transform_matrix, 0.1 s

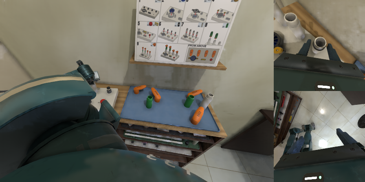R 283 -361 257, 0 0 -100, 0 -100 0, 110. L 197 676 149, 17 70 -69, 97 -24 0, 55. Base. Head 49 41. Camera 84 64 530, 49 57 -66, 76 -65 0
right matrix: 1.000 -0.001 0.000 0.283 -0.001 -1.000 0.000 -0.361 0.000 0.000 -1.000 0.257; gripper: 0.110
left matrix: 0.167 0.971 0.172 0.197 0.671 -0.240 0.702 0.676 0.723 -0.002 -0.691 0.149; gripper: 0.055
base: 0.000 0.000 0.000
head: 0.862 0.720

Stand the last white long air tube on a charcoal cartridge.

right matrix: 1.000 -0.001 0.000 0.282 -0.001 -1.000 0.001 -0.361 0.000 -0.001 -1.000 0.257
left matrix: 0.168 0.971 0.170 0.194 0.671 -0.239 0.702 0.664 0.722 -0.004 -0.692 0.177
head: 0.860 0.720
